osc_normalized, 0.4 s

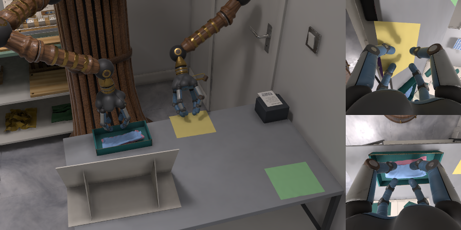R 500 -168 93, 1 8 -100, 87 49 5, 54, tips 0 -37 179, 37 0 179, 0 37 179, -37 0 179. L 545 187 41, 68 -17 -71, 66 57 49, 59, tips 0 37 179, 42 -3 180, 4 -42 180, -37 0 179. Base. Camera 1887 -676 1296, -68 39 -62, 50 86 -1

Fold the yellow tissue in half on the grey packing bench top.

[-0.048, 0.514, -0.002, -0.058, 0.061, 0.007, 0.44, 0.000, 0.000, 0.000, 0.000, 0.000, 0.000, 0.000, 0.000, 0.000, 0.000, 0.000, 0.000, -0.017, 0.141, 0.103, -0.160, 0.378, 0.765, 0.43, 0.000, 0.000, 0.000, -0.030, 0.022, -0.012, -0.027, 0.036, -0.007, 0.000, 0.000, 0.000, 0.000, 0.000, 0.000]
